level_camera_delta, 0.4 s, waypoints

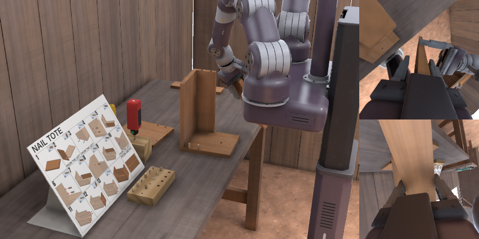R 269 738 1762, -76 52 -39, 45 -1 -89, 75. L 238 692 1748, 45 86 24, 77 -51 39, 50. Base. Camera 1663, 0 42 91, 100 0 0

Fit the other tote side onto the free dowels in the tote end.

R500500500500500500490 L500502500500500500460 B500500500
